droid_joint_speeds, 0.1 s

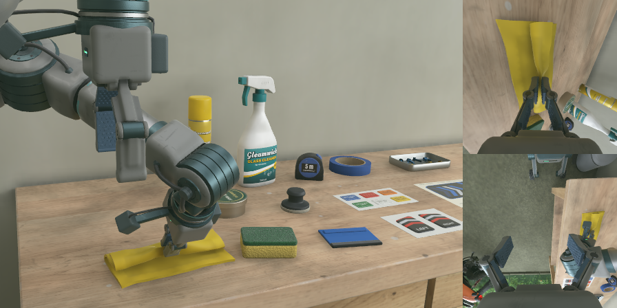R joints 131 30 -97 98 -58 97 -113, 441 -103 1139, 0 0 -100, 0 100 0, 96. L joints 109 3 -124 68 -84 102 -122, 571 144 918, -2 66 -75, -2 75 66, 5. Torso joints 299. Base. Camera 346 -580 1285, 40 88 -27, 91 -41 3

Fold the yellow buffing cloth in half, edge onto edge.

[0.00, 0.00, 0.00, 0.00, 0.00, 0.00, 0.00, 0.00, 0.00, 0.00, 0.00, 0.00, 0.00, 0.00, 0.00, 0.94, 0.000, 0.000, 0.000, 0.00]
